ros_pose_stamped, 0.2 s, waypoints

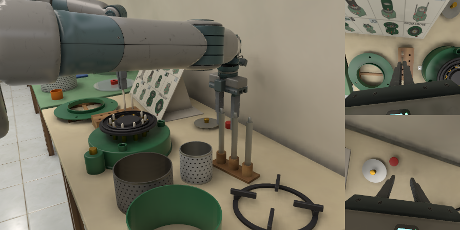R 776 -43 845, -1 0 -100, 0 -100 0, 54. L 586 326 941, 0 0 -100, 0 -100 0, 7. Base. Camera 58 -743 1274, 54 76 -37, 81 -59 -5
right_pose: {position: {x: 0.7762, y: -0.0427, z: 0.8454}, orientation: {x: 1.000, y: 0.000, z: -0.003, w: 0.002}}
right_gripper: {position: 0.0543}
left_pose: {position: {x: 0.5858, y: 0.3257, z: 0.9414}, orientation: {x: -1.000, y: 0.002, z: -0.002, w: 0.000}}
left_gripper: {position: 0.0067}
base: {forward: 0.0000, left: 0.0000, turn_left: 0.000}

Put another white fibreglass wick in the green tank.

right_pose: {position: {x: 0.7762, y: -0.0428, z: 0.8455}, orientation: {x: 1.000, y: 0.000, z: -0.002, w: 0.002}}
left_pose: {position: {x: 0.5793, y: 0.3090, z: 0.9851}, orientation: {x: -1.000, y: 0.002, z: 0.000, w: 0.001}}
left_gripper: {position: 0.0000}
base: {forward: -0.0002, left: 0.0001, turn_left: 0.000}
